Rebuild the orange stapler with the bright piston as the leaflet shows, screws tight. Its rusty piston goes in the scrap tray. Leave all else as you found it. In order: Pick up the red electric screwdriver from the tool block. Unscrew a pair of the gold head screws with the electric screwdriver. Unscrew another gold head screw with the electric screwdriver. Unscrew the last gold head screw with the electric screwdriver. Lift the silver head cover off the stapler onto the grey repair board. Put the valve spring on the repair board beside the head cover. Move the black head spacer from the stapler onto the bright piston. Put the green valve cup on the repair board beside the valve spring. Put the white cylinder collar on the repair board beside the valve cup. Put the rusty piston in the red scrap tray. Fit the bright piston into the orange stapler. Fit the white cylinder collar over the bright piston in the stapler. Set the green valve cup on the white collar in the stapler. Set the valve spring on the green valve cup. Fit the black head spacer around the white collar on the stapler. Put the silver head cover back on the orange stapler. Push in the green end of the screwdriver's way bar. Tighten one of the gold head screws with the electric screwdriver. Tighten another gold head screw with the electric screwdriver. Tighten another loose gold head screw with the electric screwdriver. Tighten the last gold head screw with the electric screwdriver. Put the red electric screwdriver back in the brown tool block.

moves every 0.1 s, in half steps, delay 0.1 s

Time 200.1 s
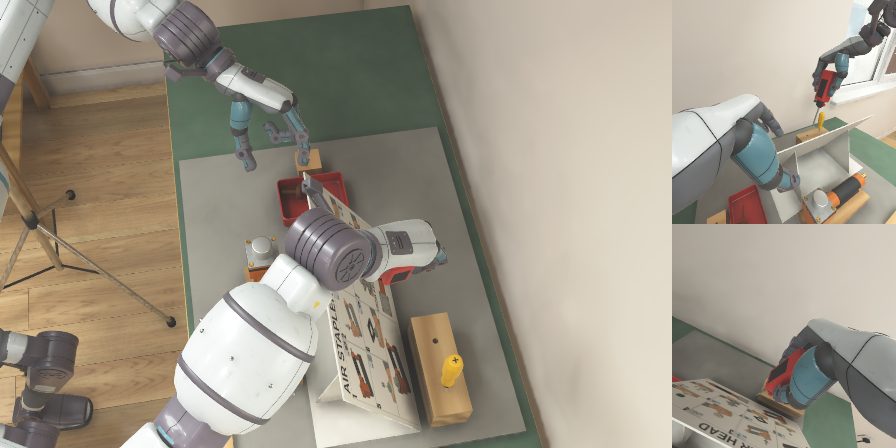C560 R537777390500599517598496520036t520528653i529583654m505585653e435766298 L484785450516582445403524509047t522488653i522396655m509446593e368775558

R577576499476510498500e524506565 L496554581518530494500
R576578498478510497500 L496566574517530492500
R564576499480508497500 L496576561518528491500
R547576499485506496500 L497584550518528494500
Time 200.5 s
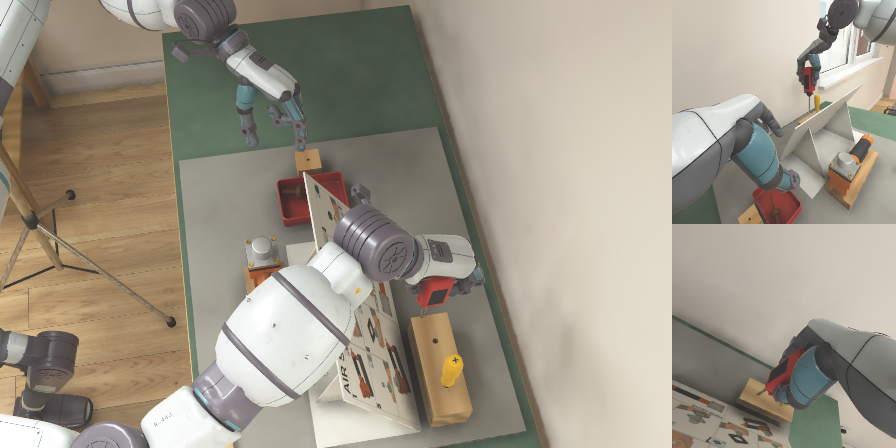C560 R553794389501600502599499514036t520528653i529583654m505585653e441769312 L483800467510588454410527533047t522488653i522396655m509446593e362786561

R526564498492504496500 L497582542516526495500
R510548497e506516498 L496576538515524494500
R502524499 L497558530512518496500
L497538520508512497500
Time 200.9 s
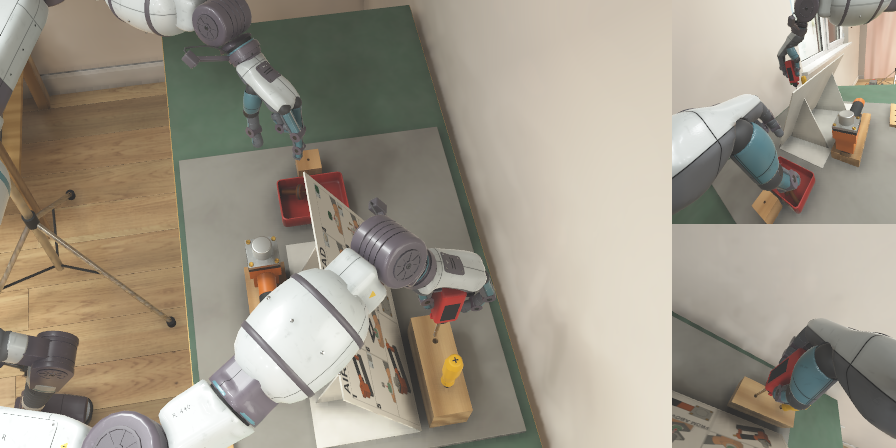C560 R557804389502600498599498513036t520528653i529583654m505585653e442773313 L482816475506592462418527550047t522488653i522396655m509446593e361790562

R497500500 L497520510504506499500
hold
hold
hold
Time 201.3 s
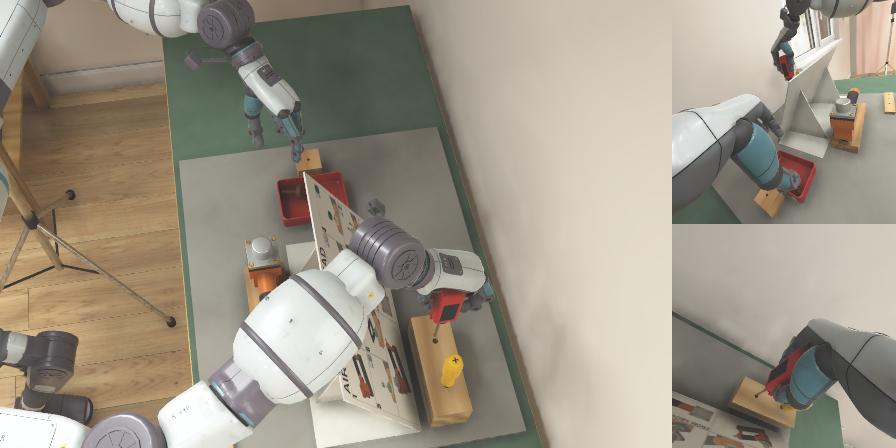C560 R557804389503600498599498513036t520528653i529583654m505585653e442773313 L482818476506593463419526553047t522488653i522396655m509446593e361791562

R502506496498502501500
R504514495497504500500
R503520498
R500522500
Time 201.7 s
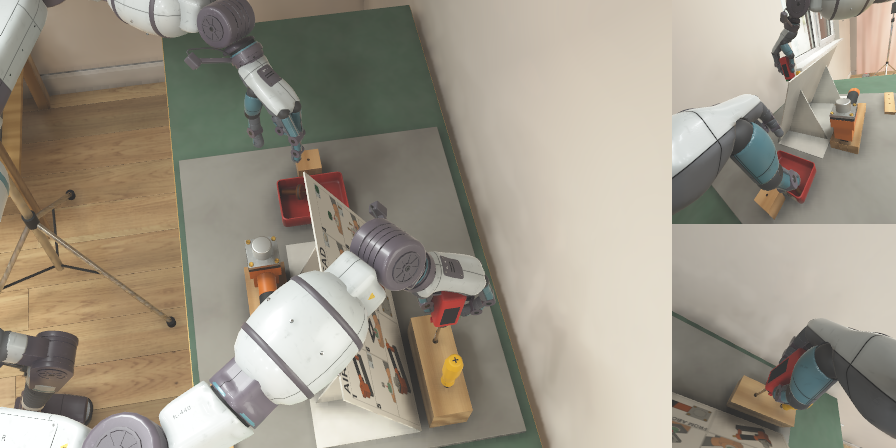C560 R557807388503600497599498511036t520528653i529583654m505585653e443774313 L482818476506593463419526553047t522488653i522396655m509446593e361791562

R499532498 L500500500
R499542498
R499556498e504522489
R504568499t505538487m501488497e502524489
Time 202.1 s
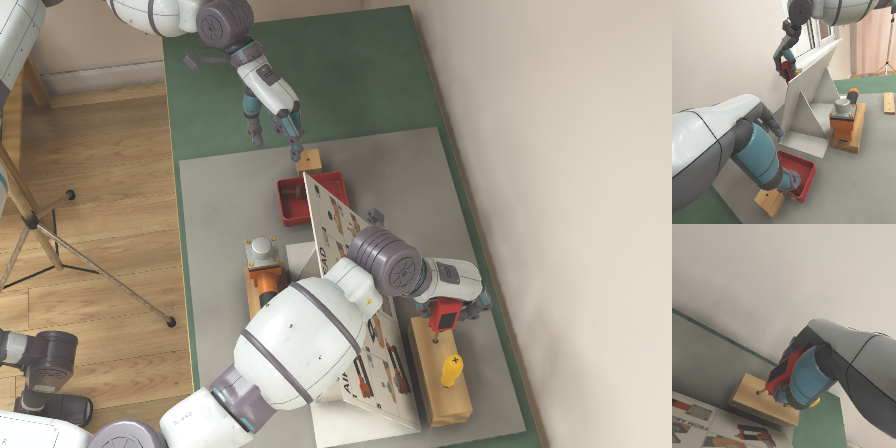C560 R557816388503600497599497511036t520528653i529583654m505585653e443778311 L482818476506593463419526553047t522488653i522396655m509446593e361791562

R504542499
R498518501
R494506502
hold
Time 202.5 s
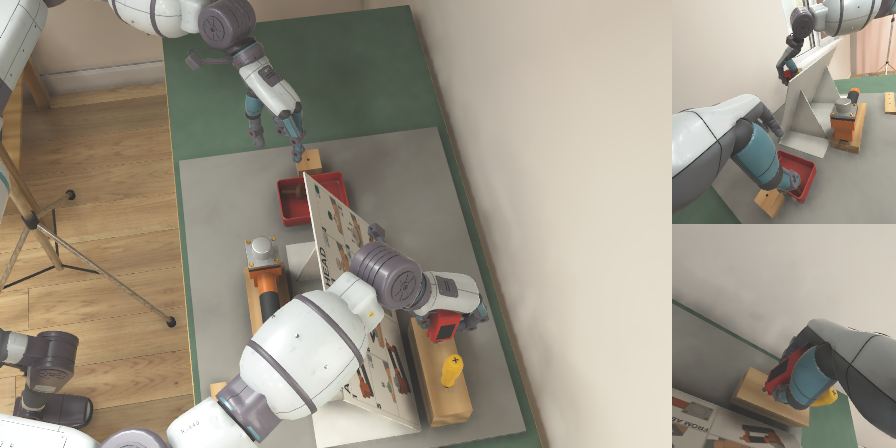C560 R557823388503600497599498511036t520528653i529584654m506585654e443781310 L482818476506593464419526553047t522488653i522396655m509446593e361791562

R500500500
hold
hold
hold
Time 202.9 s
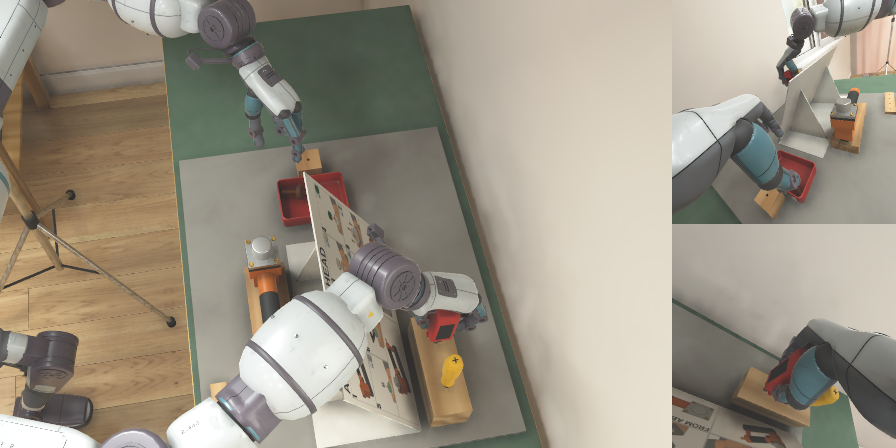C560 R557823388503600497599497511036t520528653i529584654m506585654e443781309 L482818476506593463419526553047t522488653i522396655m509446593e361791562

R498494501
hold
Rm500487496
R497496500
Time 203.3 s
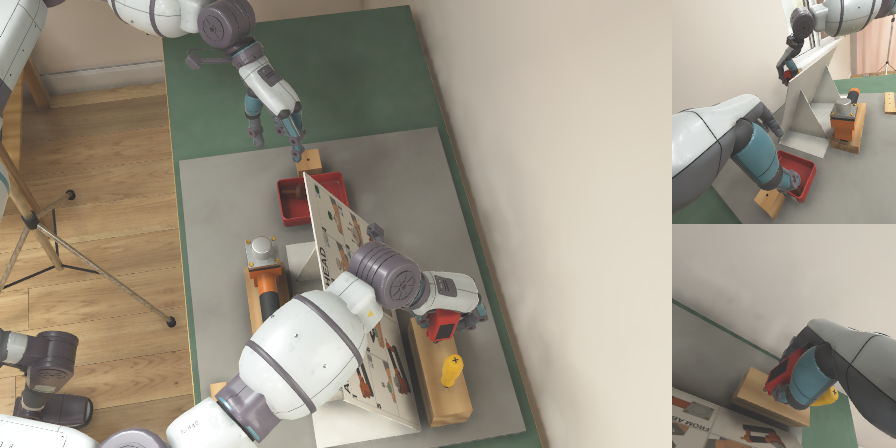C560 R557823388503600497599497511036t520528653i529584654m506585654e443781310 L482818476506593463419526553047t522488653i522396655m509446593e361791562

hold
hold
R500500500t502520496i501487497m501493498
Rt499500500i500499500m500499500
R497500500t500499500i500501500m500501500
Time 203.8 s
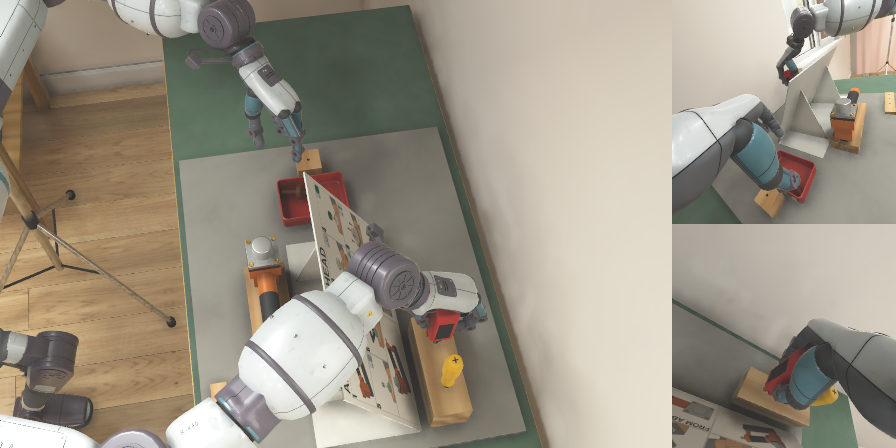C560 R557823388503600497599497511037t521528653i529584655m506585654e443781309 L482818476506593463419526553047t522488653i522396655m509446593e361791562

hold
R500498500t500501500i500501500m500501500
Rt500500499i500501500m500501500
Rt500496500i500505500m500505500
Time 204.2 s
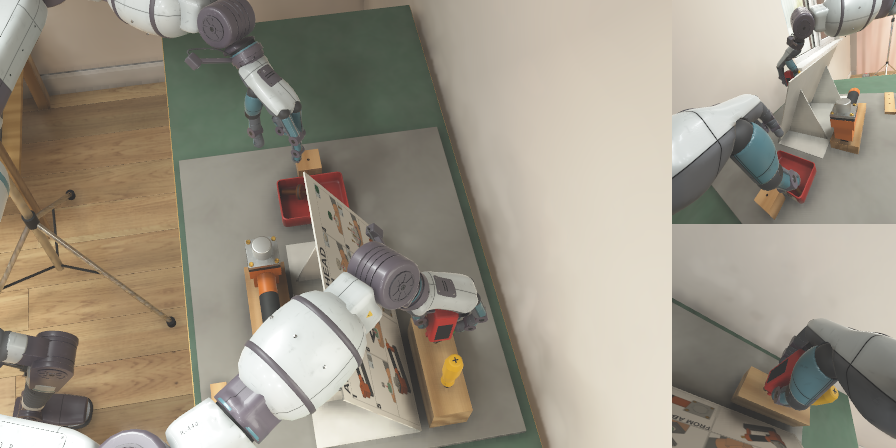C560 R557823388503600497599497511041t521525653i529586655m505587654e443781310 L482818476506593463419526553047t522488653i522396655m509446593e361791562

Rt500493500i500509500m500508500
Rt501492500i500510500m500510500
R500496500t501492500i501510500m500511500
R500476500m501507500
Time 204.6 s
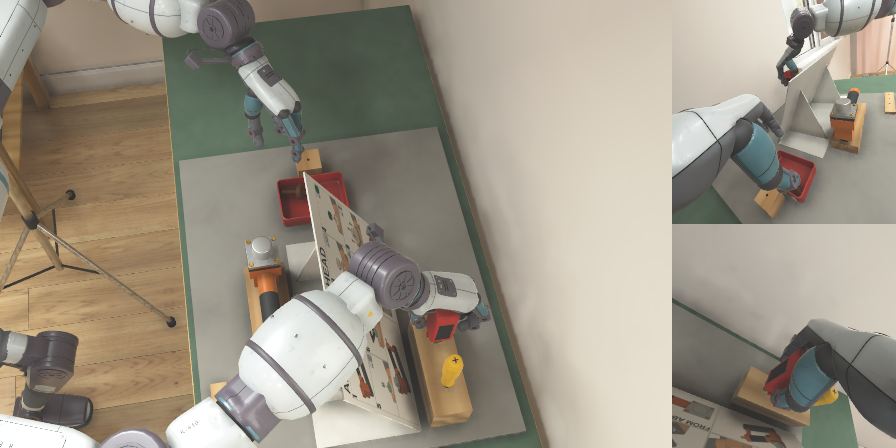C560 R557823388503600497599498511058t521518653i529596655m505597655e443781310 L482818476506593463419526553047t522488653i522396655m509446593e361791562

R498450501m501503500
R498420501t500499500e495460514 Le502500499
R497400500e492448519
R494394499e494450522
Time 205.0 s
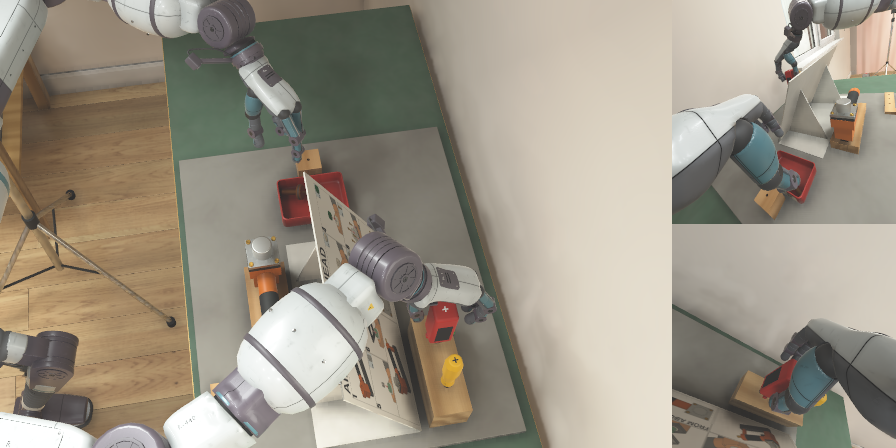C560 R557813388503600497599498511066t521514653i530601655m506602655e443777311 L482818476506593464419526553047t522488653i522396655m509446593e361791562

R486402498e490454513 Le503504500
R465418494e482454486
R447438490
R449452489
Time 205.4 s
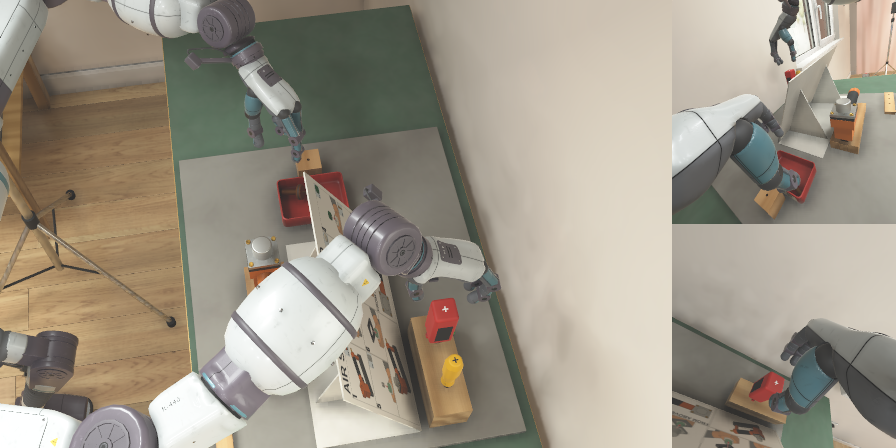C560 R553792388503600497599498511066t521514653i530601655m506602655e440766313 L482819476506593464419526553047t522488653i522396655m509446593e361792562

R460466490
R479486496
hold
R501502502
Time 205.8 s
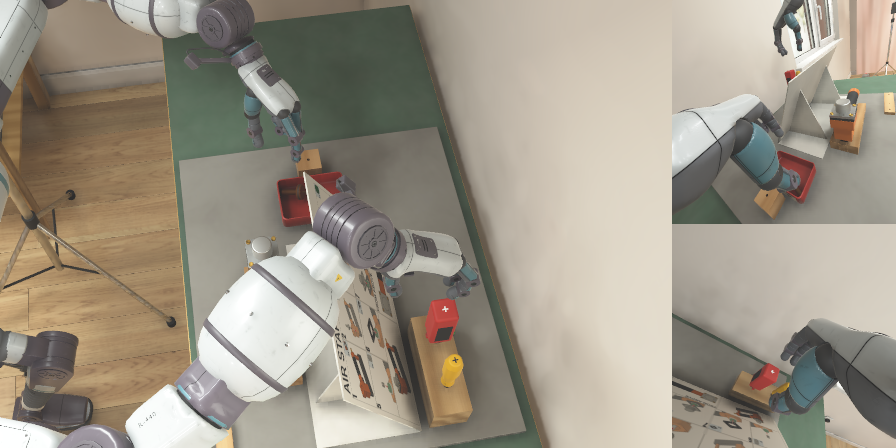C560 R544785386503600497599497511066t521514653i530601655m506602655e437763306 L482818476506593464419526553047t522488653i522396655m509446593e361792562

hold
hold
hold
R500502500
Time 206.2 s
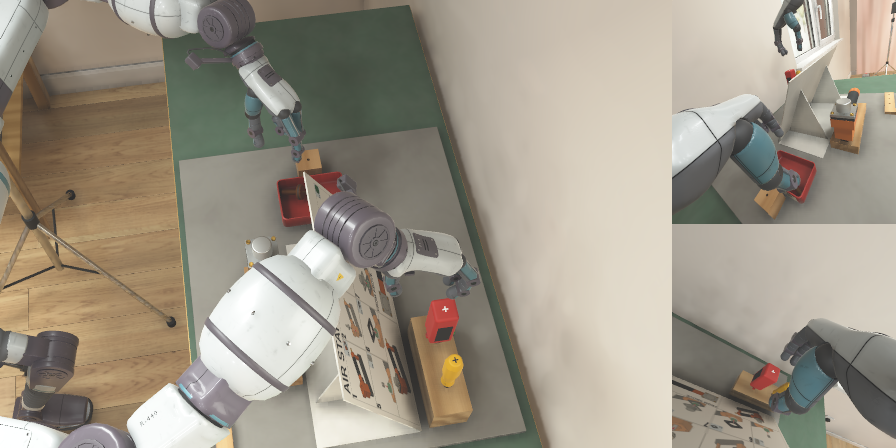C560 R545785386503600497599498511066t521514653i530601655m506602655e437762306 L482818476506593464419526553047t522488653i522396655m509446593e361792562

hold
hold
hold
hold
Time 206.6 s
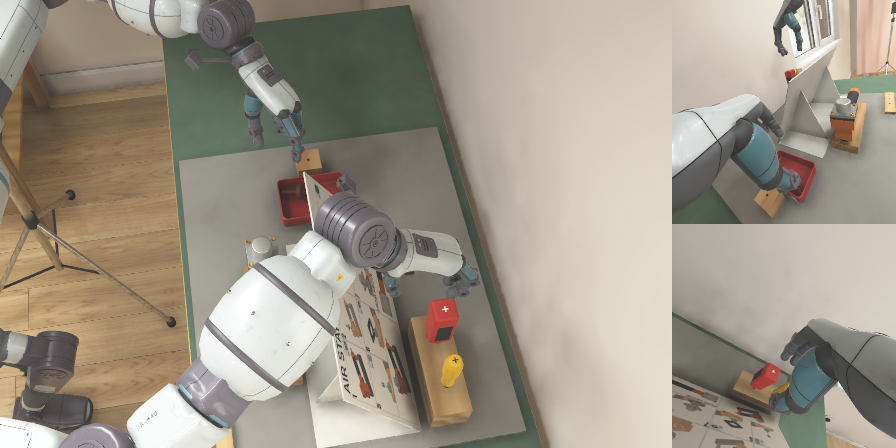C560 R545785386503600497599498511066t521514653i530601655m506602655e437763306 L482818476506593464419526553047t522488653i522396655m509446593e361792562

hold
hold
hold
hold
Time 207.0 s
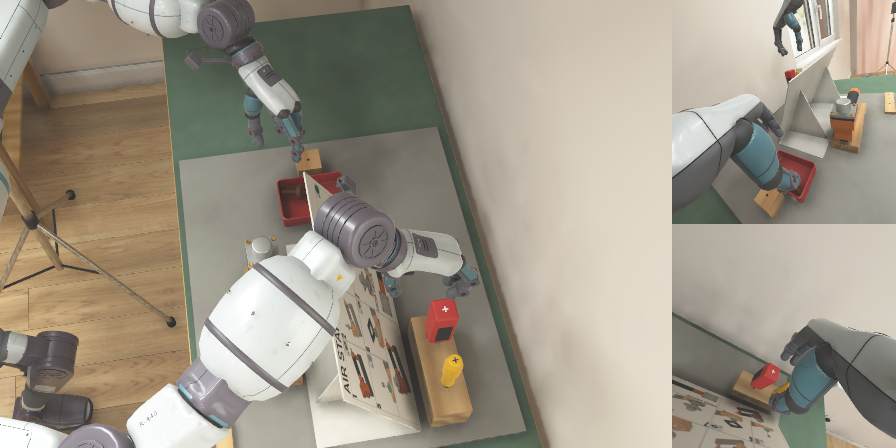C560 R545785386503600497599498511066t521514653i530601655m506602655e437763306 L482818476506593464419526553047t522488653i522396655m509446593e361792562

hold
hold
hold
hold
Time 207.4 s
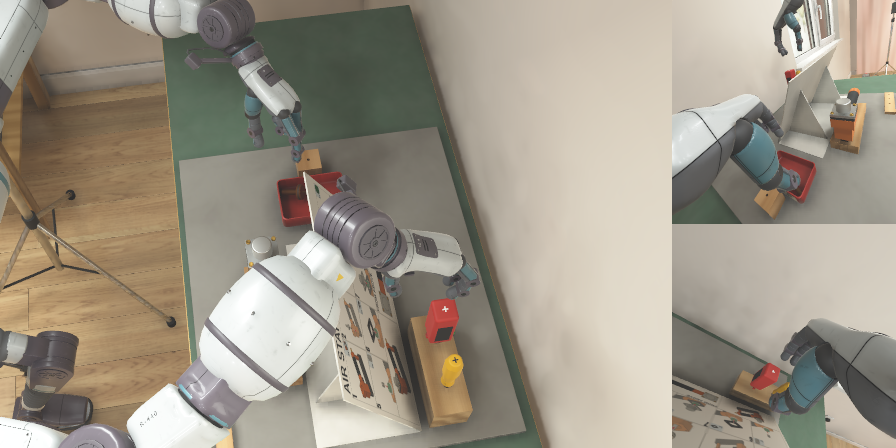C560 R545785386503600497599498511066t521514653i530601655m506602655e437763306 L482818476506593464419526553047t522488653i522396655m509446593e361792562

done
